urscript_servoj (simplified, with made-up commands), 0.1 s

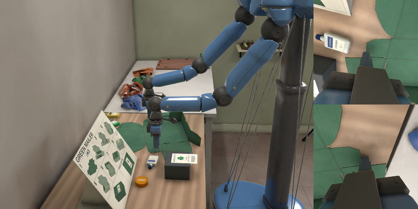R joints 1 36 43 -4 -80 -8, 630 -238 17, 0 -7 -100, 14 -99 7, 0. L joints -7 28 62 -2 -89 1, 603 164 41, 2 4 -100, -9 -100 -4, 0. Torso joints 740. Base. Camera 617 1571 871, -2 -92 -39, -100 4 -4
right: servoj([0.0129, 0.6331, 0.7575, -0.0680, -1.3906, -0.1436])
right: rq_move(255)
left: servoj([-0.1166, 0.4927, 1.0756, -0.0427, -1.5525, 0.0260])
left: rq_move(255)
set_torso([0.740])
set_base([0.000, 0.000, 0.0000])

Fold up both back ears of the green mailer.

right: servoj([0.0123, 0.6634, 0.6972, -0.0671, -1.3570, -0.1405])
left: servoj([-0.0998, 0.5250, 0.9668, -0.0715, -1.5020, 0.1065])
set_base([0.000, 0.000, -0.0001])
